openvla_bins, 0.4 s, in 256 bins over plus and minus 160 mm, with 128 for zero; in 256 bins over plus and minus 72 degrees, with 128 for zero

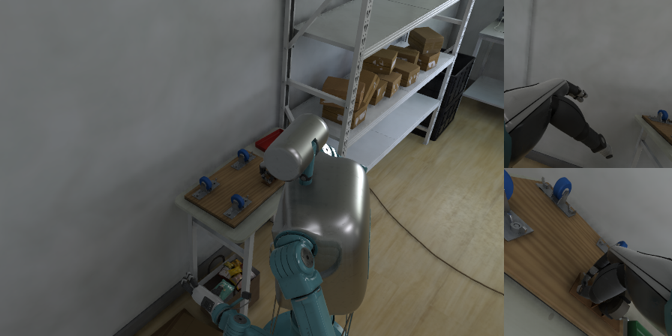R 72 55 1962, 1 78 63, -79 -38 48, 2, tips 16 34 124, 16 60 125, 6 44 66. L -156 374 1374, -12 -19 98, 91 37 18, 96, tips 15 12 123, 21 -106 124, 4 -106 125. Base. Camera 1316, 0 -78 -63

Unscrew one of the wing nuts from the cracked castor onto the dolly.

128 128 128 128 80 89 0 128 128 128 128 128 128 128 129 126 128 128 128 128 128 128 255 128 128 128 128 128 128 128 128 128 128 128 128
